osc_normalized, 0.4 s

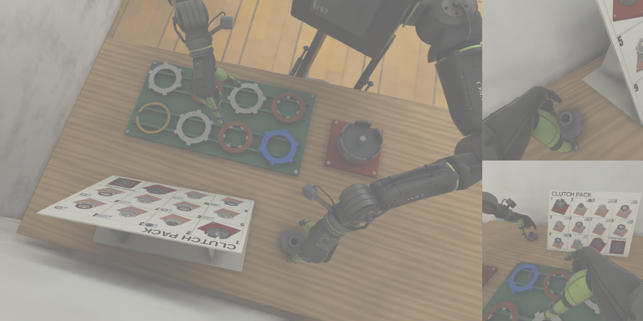R 438 -111 141, -13 56 -82, 97 24 1, 72, tips 15 -12 123, 16 106 124, 6 44 74, -10 40 67, -21 39 60. L 623 227 42, 7 -30 -95, -98 -21 0, 57, tips 15 2 124, 15 -96 125, 6 -44 74, -10 -40 66, -21 -39 60. Base. Camera 728 163 881, -23 -20 -95, -58 82 -3

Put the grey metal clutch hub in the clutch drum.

[0.000, 0.000, 0.000, 0.000, 0.000, 0.000, -0.50, 0.000, 0.000, 0.000, 0.000, 0.000, 0.000, 0.000, 0.000, 0.000, 0.000, 0.000, 0.000, 0.000, 0.000, 0.000, 0.001, 0.002, -0.178, 0.000, 0.000, 0.000, -0.07, 0.000, -0.037, 0.000, -0.001, 0.040, 0.001, 0.000, 0.000, 0.000, 0.000, 0.000, 0.000, 0.000, 0.000, 0.000, 0.000, 0.000, 0.000]
